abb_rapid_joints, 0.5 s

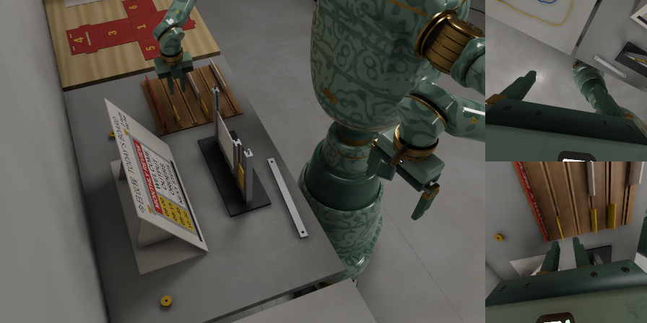R joints 80 60 -103 90 -119 78 -67, 452 -377 137, -1 1 -100, -98 21 1, 26. L joints 119 77 -95 108 153 -137 84, 380 420 440, 1 0 -100, 0 -100 0, 110. Torso joints 425. Base. Camera 903 705 1155, -35 -54 -77, -84 55 0
T_ROB_R: MoveAbsJ [79.9,59.6,-102.7,90.0,-118.7,77.7,-67.3], vmax, fine, tool0;
T_ROB_R: g_MoveTo 26.0;
T_ROB_L: MoveAbsJ [118.7,77.2,-94.5,107.6,152.8,-136.7,83.5], vmax, fine, tool0;
T_ROB_L: g_MoveTo 110.0;
Set_torso [424.8];
Set_base [0.0,0.0,0.0];

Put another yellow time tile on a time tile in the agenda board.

T_ROB_R: MoveAbsJ [71.9,52.7,-101.7,77.6,-116.5,69.1,-68.5], vmax, fine, tool0;
Set_base [0.0,0.1,0.0];
